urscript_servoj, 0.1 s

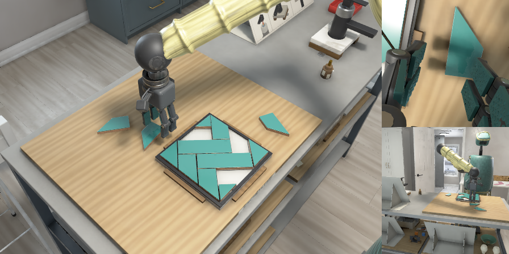R joints 120 23 52 96 -62 -65 -35, 767 -46 932, -1 0 -100, 100 3 -1, 56. Torso joints 588. Base. Camera 244 398 1675, 45 -49 -74, -72 -69 2
servoj([2.0894, 0.4034, 0.9004, 1.6829, -1.0861, -1.1264, -0.6054])
rq_move(128)
set_torso([0.588])
set_base([0.000, 0.000, 0.0000])

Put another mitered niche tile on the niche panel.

servoj([2.0523, 0.3843, 0.9200, 1.6269, -1.1034, -1.1375, -0.7489])
set_torso([0.587])
